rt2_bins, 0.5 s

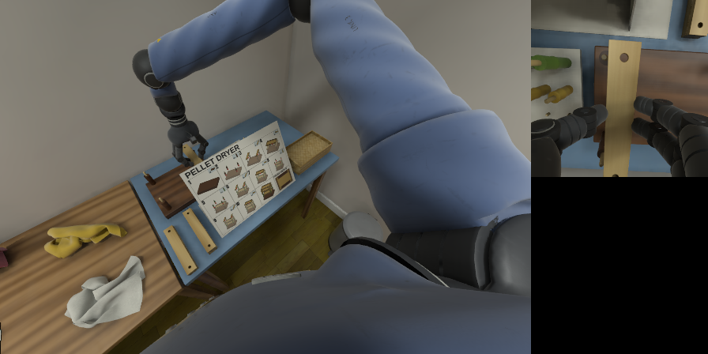R 723 87 922, -2 1 -100, -38 92 1, 30, tips 0 -26 176, 15 26 178, -15 26 178. Base. Camera 128 -26 1481, 57 -20 -80, -33 -94 0

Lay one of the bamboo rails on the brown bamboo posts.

0 135 112 123 131 126 129 229 128 127 129 128 127 127 128 128 128 128 128 128
